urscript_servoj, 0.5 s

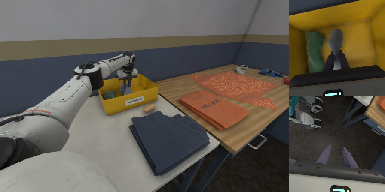R joints 97 74 -59 119 109 -112 -40, 359 -324 222, 15 10 -98, 99 -1 15, 50. L joints 96 48 -96 30 79 -84 53, 566 645 75, 6 29 -96, 95 -32 -3, 20. Torso joints 285. Base. Head 43 31. Camera 136 61 457, 62 58 -52, 68 -73 0
servoj([1.6952, 1.2940, -1.0267, 2.0695, 1.9013, -1.9497, -0.7000]) # right
rq_move(155) # right
servoj([1.6696, 0.8402, -1.6761, 0.5255, 1.3744, -1.4596, 0.9313]) # left
rq_move(215) # left
set_torso([0.285])
set_base([0.000, 0.000, 0.0000])
set_head([0.7507, 0.5485])

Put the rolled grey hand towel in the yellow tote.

servoj([1.6951, 1.2942, -1.0269, 2.0688, 1.9009, -1.9498, -0.7008]) # right
servoj([1.6118, 0.9069, -1.6618, 0.6061, 1.3781, -1.4356, 0.9503]) # left
rq_move(218) # left
set_head([0.7489, 0.5486])
